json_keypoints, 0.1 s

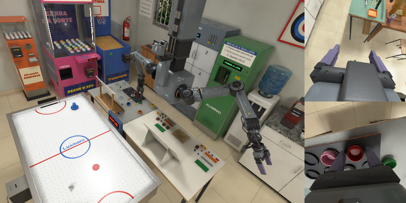R -81 -583 36, 0 0 -100, -9 100 0, 62. L -50 892 453, -10 70 -71, 99 14 0, 94. Base. Camera 968 933 1322, -52 -61 -60, -82 56 13
{"right": {"points": [-81.2, -583.5, 156.0, -77.1, -624.3, 35.9, -84.7, -542.5, 36.0]}, "left": {"points": [-38.0, 808.6, 538.4, 6.8, 900.1, 453.1, -106.1, 884.4, 453.0]}, "base": [0.0, 0.0, 0.000]}

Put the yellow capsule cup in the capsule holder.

{"right": {"points": [-81.2, -583.5, 162.0, -77.1, -624.3, 41.9, -84.7, -542.4, 42.0]}}
